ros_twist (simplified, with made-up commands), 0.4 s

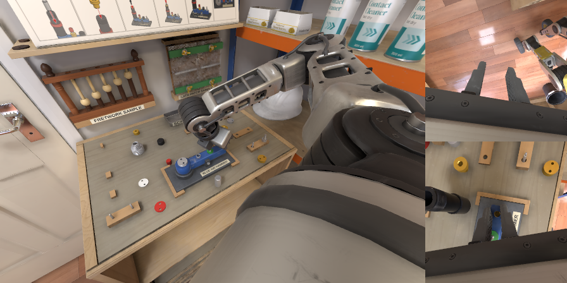R 333 -374 82, 6 -53 -85, -99 -11 0, 15. L 310 309 239, 0 0 -100, -71 -70 0, 35. Base. Head -49 44. Camera 94 -62 470, 47 -54 -69, -75 -66 0

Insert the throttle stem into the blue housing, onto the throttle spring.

right_twist: {linear: {x: -0.054, y: -0.102, z: 0.024}, angular: {x: 0.49, y: 0.13, z: 0.46}}
right_gripper: {position: 0.012}
left_twist: {linear: {x: 0.000, y: 0.000, z: 0.000}, angular: {x: 0.00, y: 0.00, z: 0.00}}
left_gripper: {position: 0.035}
cmd_vel: {linear: {x: 0.000, y: 0.000}, angular: {z: 0.000}}
head: {pan: 0.00, tilt: 0.00}
